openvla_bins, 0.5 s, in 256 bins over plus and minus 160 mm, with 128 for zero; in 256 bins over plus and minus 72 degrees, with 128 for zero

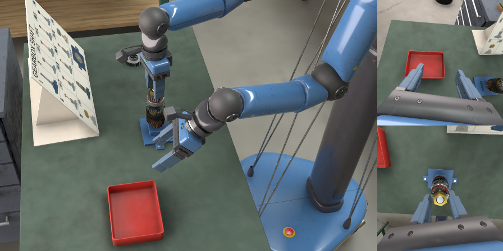R -94 -104 1450, -3 69 72, -44 -66 61, 41. L -71 69 1270, -69 52 51, -3 -72 69, 74. Base. Camera 1155, 3 -69 -72

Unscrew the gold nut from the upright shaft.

128 128 128 127 162 164 111 128 128 128 128 128 128 201 128 128 128
